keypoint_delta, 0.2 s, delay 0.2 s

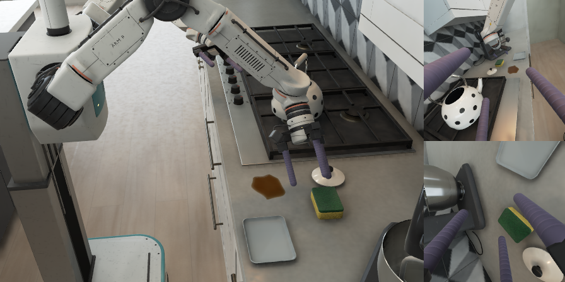R 237 696 861, 19 69 -70, -93 35 9, 97. L 39 570 1332, 44 7 -90, -90 12 -43, 116. Camera 814, -2 56 83, 100 3 0

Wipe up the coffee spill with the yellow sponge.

R555529533462489467471495506 L500500500500500500500500500
